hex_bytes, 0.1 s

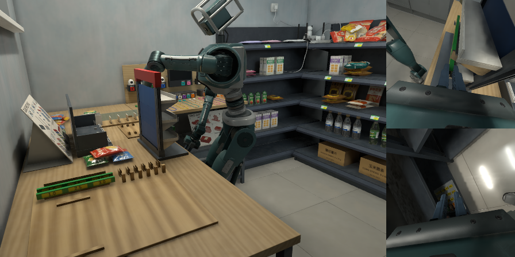R -81 717 1824, -52 84 15, 85 50 15, 17. L -210 357 1422, 36 54 -76, -89 -4 -45, 9. Base. Camera 1274, -1 28 96, 100 4 0

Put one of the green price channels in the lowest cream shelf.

800800800800800800D7680680882C8027DD806FEF800800800
